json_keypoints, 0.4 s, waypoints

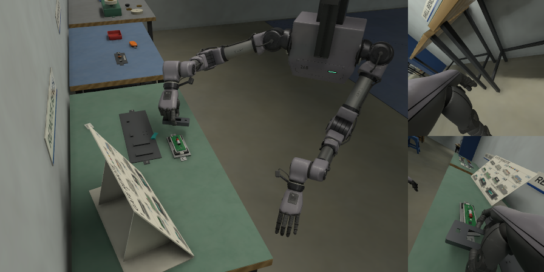R 512 -498 853, 2 13 -99, 98 21 4, 24, tips 15 20 108, 23 74 109, 5 45 63, -12 43 56, -28 40 51. L 622 26 596, 0 0 -100, -100 -1 0, 96, tips 15 12 123, 26 -105 124, 5 -106 125, -16 -106 122, -40 -102 103. Base. Camera 1644 136 1673, -75 -33 -57, -41 91 0
{"right": {"points": [510.5, -513.6, 972.2, 490.8, -502.4, 852.3, 534.0, -493.2, 854.2], "thumb": [14.8, 20.0, 108.3], "index": [23.4, 73.8, 109.4], "middle": [5.0, 44.6, 62.6], "ring": [-11.7, 42.6, 55.7], "little": [-27.8, 40.2, 50.6]}, "left": {"points": [622.4, 25.8, 715.6, 564.3, 25.5, 595.7, 680.3, 26.2, 595.6], "thumb": [15.0, 12.0, 123.1], "index": [25.9, -105.4, 124.4], "middle": [5.0, -106.2, 125.3], "ring": [-16.1, -106.3, 121.7], "little": [-39.7, -102.0, 103.2]}, "base": [0.0, 0.0, 0.000]}

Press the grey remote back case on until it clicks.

{"right": {"points": [548.9, -483.8, 972.6, 548.2, -461.1, 853.8, 575.4, -470.9, 855.3], "thumb": [16.1, 24.4, 107.6], "index": [23.4, 69.0, 108.0], "middle": [5.0, 44.6, 62.5], "ring": [-11.6, 42.2, 55.9], "little": [-27.6, 40.4, 50.5]}, "left": {"points": [622.9, 26.5, 715.9, 564.9, 26.1, 596.0, 680.9, 26.8, 595.9]}, "base": [0.1, 0.0, 0.000]}
